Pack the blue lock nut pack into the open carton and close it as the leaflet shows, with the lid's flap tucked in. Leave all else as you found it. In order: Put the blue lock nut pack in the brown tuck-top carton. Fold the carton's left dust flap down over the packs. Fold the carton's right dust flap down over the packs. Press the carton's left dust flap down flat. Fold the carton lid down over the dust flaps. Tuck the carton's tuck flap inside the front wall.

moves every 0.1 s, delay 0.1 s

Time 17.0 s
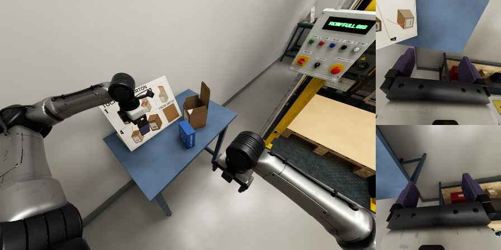C547 R536617295500600500573500431094e590578234 L447602343500600500573500431094e372574318

hold
B500501496
B500505484
B500510468
B500515453
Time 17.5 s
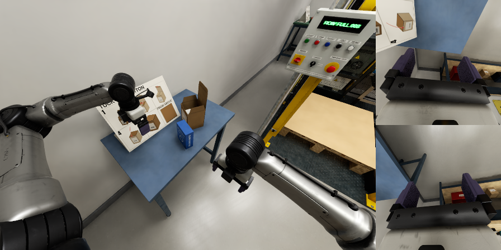C547 R536617295500600500573500431094e590578234 L447603343500600500573500431094e372574318

B499518442
B498521434
B497522430
B495522430
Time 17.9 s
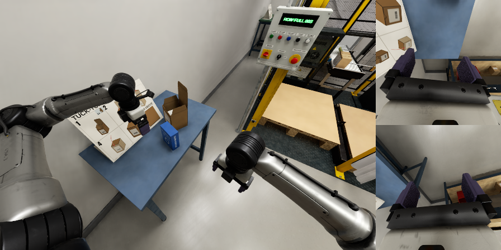C547 R536617295500600500573500431094e590578234 L447602343500600500573500431094e372574318

B495520434
B495517442
B495514452
B496510466
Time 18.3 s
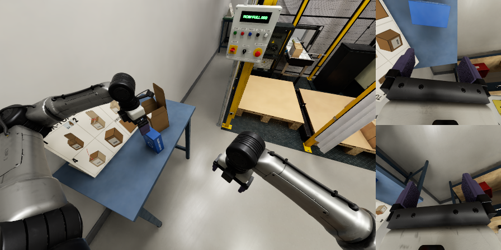C547 R536617295500600500573500431094e590579236 L447602343500600500573500431094e370574315

B498505482
hold
hold
hold
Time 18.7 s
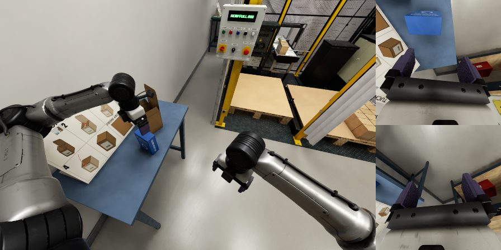C547 R536617295500600500573500431094e590579234 L447602343500600500573500431094e372574318

hold
hold
hold
L499505504500508500482
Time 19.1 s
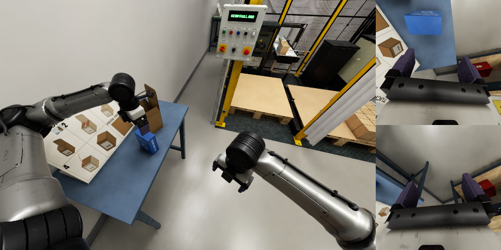C547 R536617295500600500573500431094e590578234 L447602343500600500573500431094e372574317

L497511508500517500500
L496515511500526500500
L496517511500533500500
L496519511500539500500
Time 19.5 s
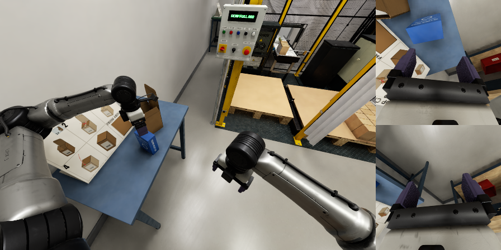C547 R536617295500600500573500431094e590578234 L446607346500600500549500413085e371575317

L496519510500542500500
L496519510500542500500
L496520510501541500500
L497520509501539500500
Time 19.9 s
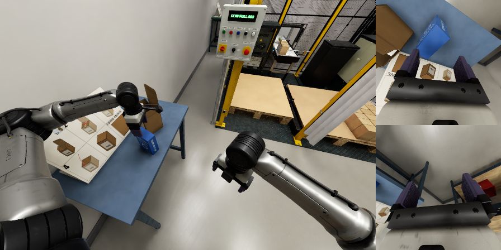C547 R536617295500600500573500431094e590578234 L444616351500600500489500401076e371576317

L497520508500535500500
L497520508500527500500
L497520507500517500500
L498516505500508500500
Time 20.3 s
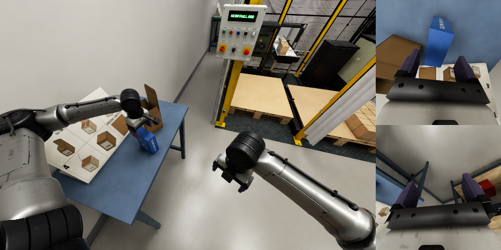C547 R536617295500600500573500431094e590578234 L443626355500600500444500417076e371577317

L499511503e500504499
L500506501
hold
hold
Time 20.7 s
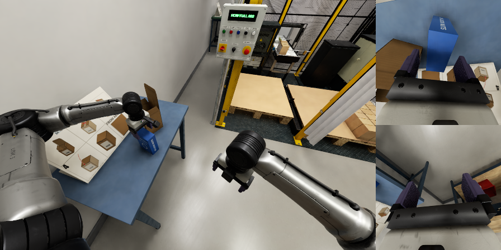C547 R536616295500600500573500431094e590578234 L443628356500600500442500418076e371577317

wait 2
L500501500
L500504500
L500505500
L500506500
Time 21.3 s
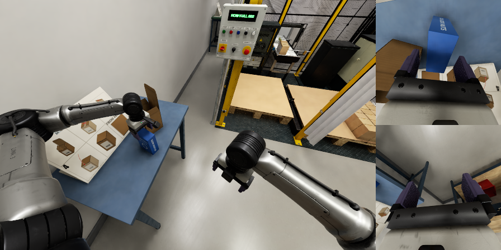C547 R536616295500600500573500431094e590578234 L443629356500600500443500418076e371577317

L500506500
L500506500
L500505500500500500479
L500505500
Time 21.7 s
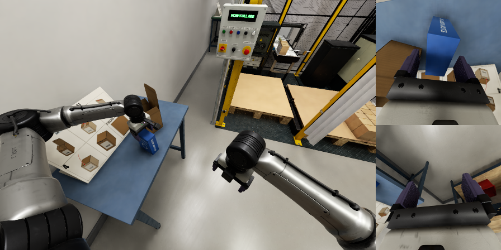C547 R536616295500600500573500431094e590578234 L443632356500600500443500418076e371577317

hold
L500501500
hold
L500500500500500500477
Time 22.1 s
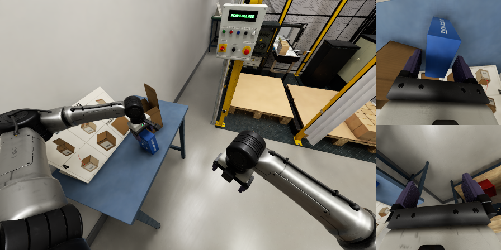C547 R536616295500600500573500431094e590578234 L443633356500600500443500418065e371577317

hold
hold
hold
hold
L500480500500498500496
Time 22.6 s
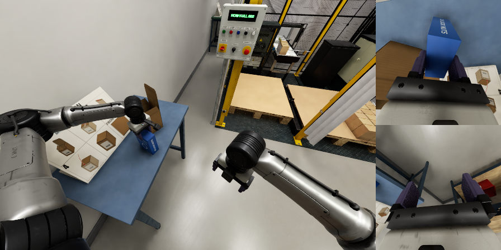C547 R536616295500600500573500431094e590578234 L443633356500600500443500418049e371577317

L499459500500494500500
L497443502500483500500
L494436504500471500500
L491433507500463500500
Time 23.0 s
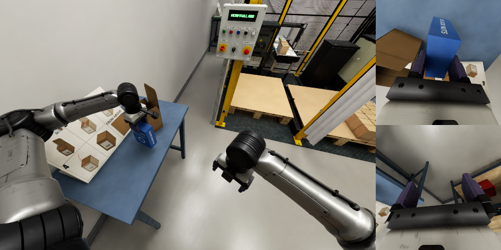C547 R536616295500600500573500431094e590578234 L442614356500600500458500409049e371577316

L488433510500458500500
L483436517500455500500
L478442526500455500500
L476457540500457500500
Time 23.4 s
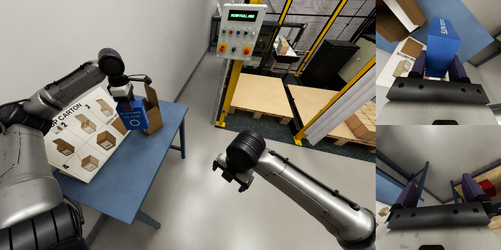C547 R536616295500600500573500431094e590578234 L434584363501600500528500404049e373570319

L477473552500460501500
L486493560500467501500
L496508562501476500500
L504515549501487500500
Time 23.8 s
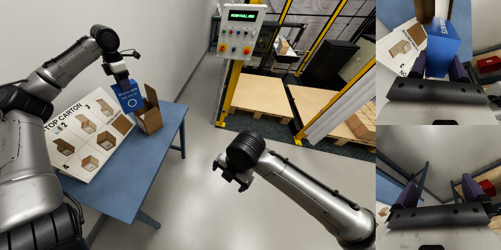C547 R536616295500600500573500431094e590578234 L428578384500600499567499426049e379561323

L508514532
L507509515
hold
L500501501
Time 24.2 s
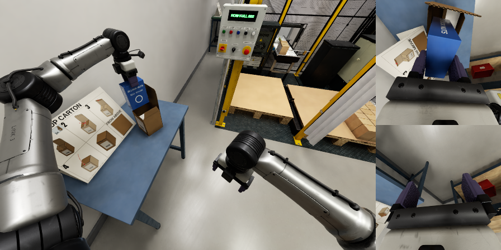C547 R536616295500600500573500431094e590578234 L430583396500600499572499431049e388553328

hold
hold
hold
L502509507
L504518514
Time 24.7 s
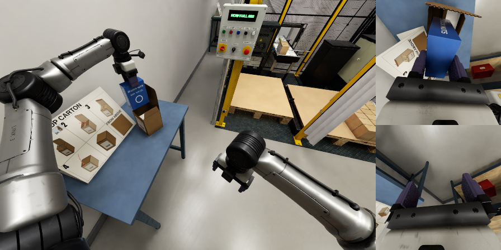C547 R536616295500600500573500431094e590578234 L430584396501600500572499431049e388554328

L504520513
L503517508
L501516504
L500515502
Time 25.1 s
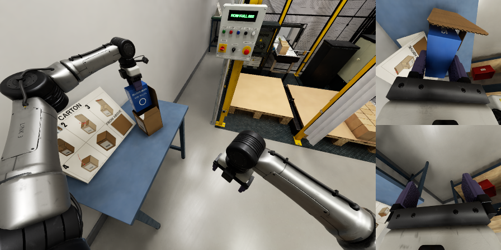C547 R536616295500600500573500431094e590578234 L432592401500600500572499431049e392554330

L500514500
L500514500
L500518500
L501523500
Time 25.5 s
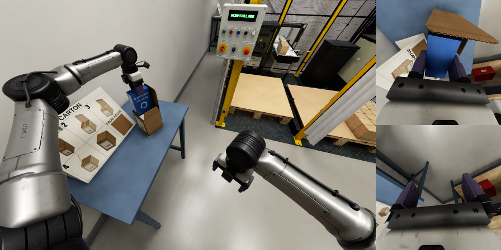C547 R536616295500600500573500431094e590578234 L432599401500600500572500431049e391555330

L502529500e500503501
L503533499e502500502
L503529499e503500502
L502523500
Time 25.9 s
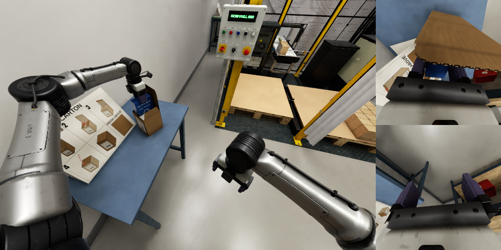C547 R536617295500600500573500431094e590578234 L433613401500600500572499431049e392557331

L501517500
L500513501
L498512502e504497502
L497516502
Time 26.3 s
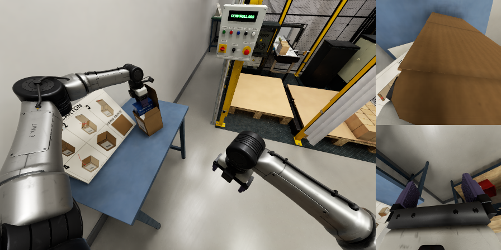C547 R536617295500600500573500431094e590578234 L433618402499600501572501431049e393558331

L498516502
L499513501
L500511500e504498502
L501509498e504496502
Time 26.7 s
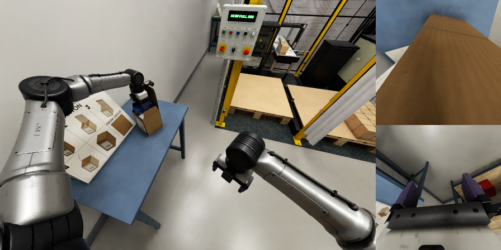C547 R536617295500600500573500431094e590579234 L432625402500600500572500431049e394559332

L502505498
hold
hold
hold
L499500500500500501510
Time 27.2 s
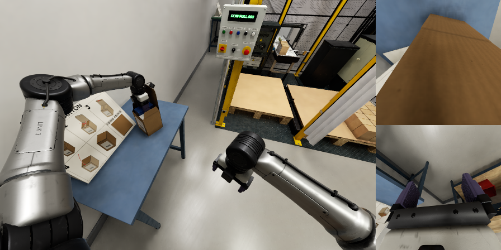C547 R536617295500600500573500431094e590579234 L433627401500600500572500431049e395557333

L499500500500500501506
hold
hold
hold
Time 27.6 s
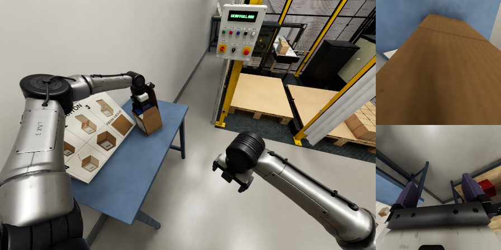C547 R536617295500600500573500431094e590578234 L433627401500600500572500431059e395557333

hold
L501496500
L501489500
L500480500500500499515
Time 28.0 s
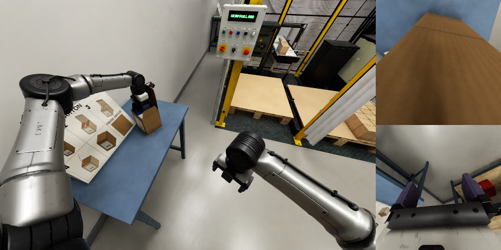C547 R536617295500600500573500431094e590579234 L433626401499600500572500431055e395557333

L498473499
L496470497
L494471495
L495479495
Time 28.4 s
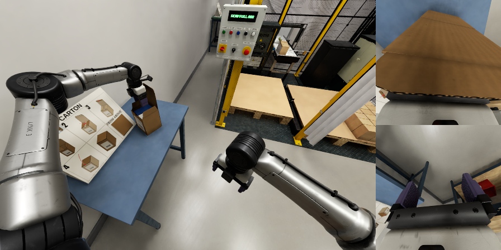C547 R536617295500600500573500431094e590579234 L432614401500600500572500431067e392555331

L497491497
hold
hold
hold
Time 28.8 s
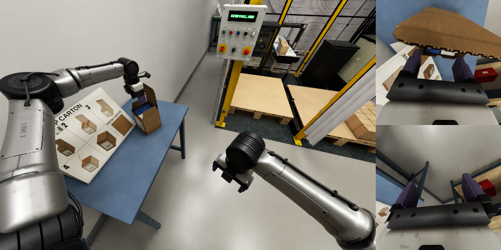C547 R536617295500600500573500431094e590579234 L430610399500600500572500431070e390554329

hold
L496509509
L493519517
L495521513
L499518504
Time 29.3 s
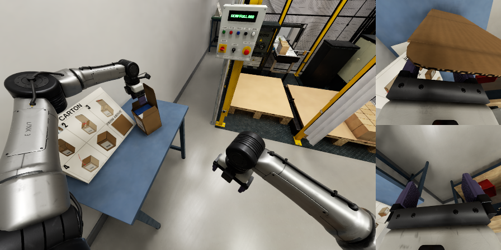C547 R536617295500600500573500431094e590579234 L429616404500600500572499431070e394555332

L504512496
L507507492
L509505492
L509507492
